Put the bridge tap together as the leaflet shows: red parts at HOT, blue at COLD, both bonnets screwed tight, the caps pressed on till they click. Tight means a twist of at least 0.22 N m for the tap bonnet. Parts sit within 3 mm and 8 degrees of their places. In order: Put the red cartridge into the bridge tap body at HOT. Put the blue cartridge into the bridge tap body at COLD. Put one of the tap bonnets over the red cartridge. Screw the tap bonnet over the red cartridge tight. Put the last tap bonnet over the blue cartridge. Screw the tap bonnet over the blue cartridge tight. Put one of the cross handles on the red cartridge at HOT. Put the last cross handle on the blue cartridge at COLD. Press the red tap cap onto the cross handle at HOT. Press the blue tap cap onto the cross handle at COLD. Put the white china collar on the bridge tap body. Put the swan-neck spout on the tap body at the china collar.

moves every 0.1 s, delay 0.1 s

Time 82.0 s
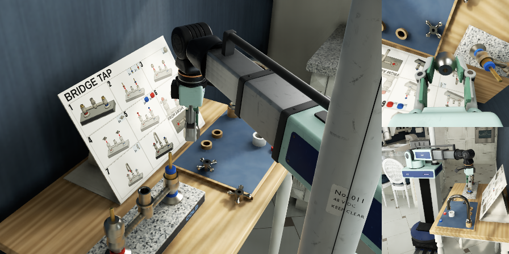C533 R499640461500600500497500400040e512585440

R490489477500432500500
R489490477500432500500
R489489477500432500500
R489489476500432500500
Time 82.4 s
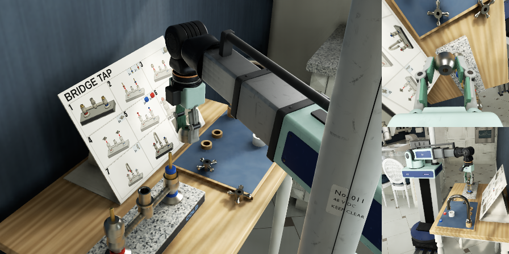C533 R496637454500600500563500422040e510583434

R488488474500432500500
R488488473500433500500
R486487470500433500500
R485488468500436500500
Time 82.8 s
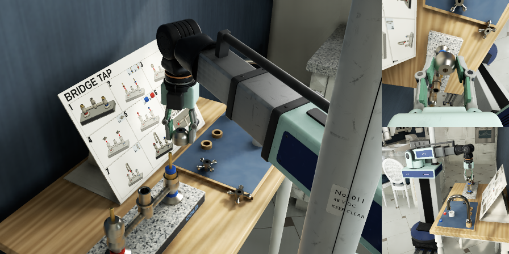C533 R492633446500600500598500483040e507580427

R486493470500452501500
R488500474499471501500
R492508483499487500500
R496514490
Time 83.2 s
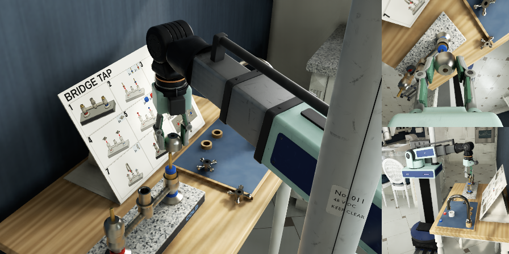C533 R488632437500600500595500532040e504578417

R498516496500498500500
R500516499
R500512500
hold
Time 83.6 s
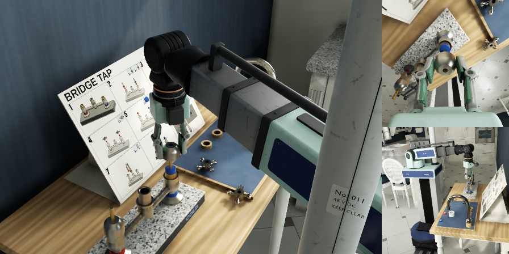C533 R488636436500600500594500534040e503582417

hold
hold
R500500500
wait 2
R499500501
R498501502501501500500
R498503503
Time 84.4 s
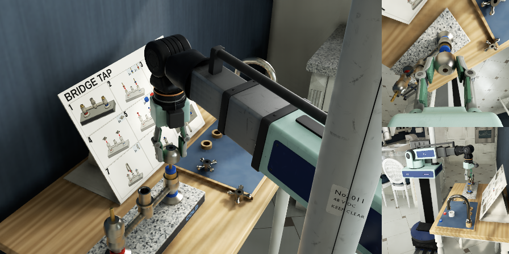C533 R488637436500600500594500534040e503583417

R498505502
R499506501
R499507500
R500507500
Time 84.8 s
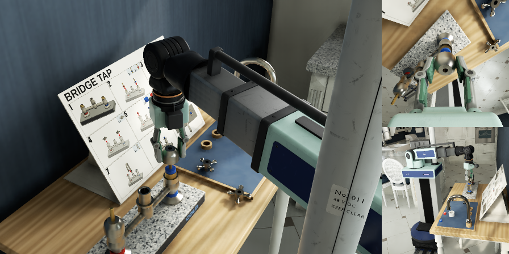C533 R487639437500600501594500533040e503584417

R500507500
R500507500
R500507500
R500507500
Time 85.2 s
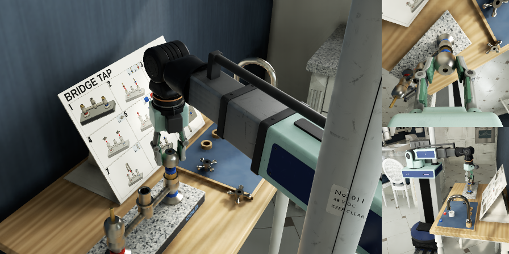C533 R487641437500600501594500533040e503586417

R500507500
R500507500
R500507500
R500508500
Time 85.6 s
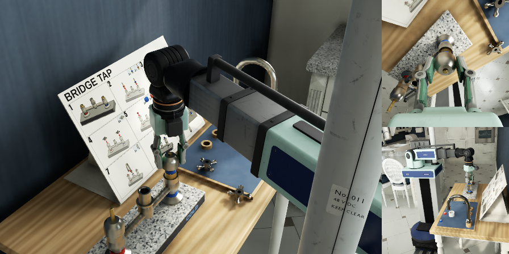C533 R487643437500600501594500533040e503588417

R500508500
R500508500
R500507500
R500507500
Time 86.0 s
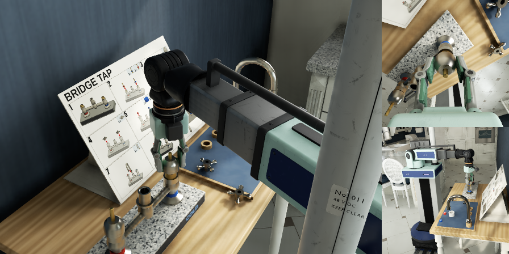C533 R487645437500600501594500533040e503590417

R500507500
R500507500
R500506500
R500505500
